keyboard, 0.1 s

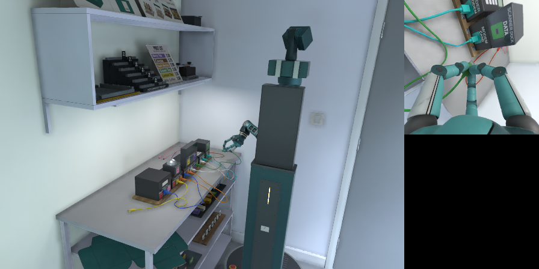R 194 733 2019, -76 63 15, -18 -43 89, 7, tips 0 -15 152, 3 2 147, -14 8 153. Base. Camera 1671, 1 30 95, 100 -4 0

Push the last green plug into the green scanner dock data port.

> a6 w5 e1 x7
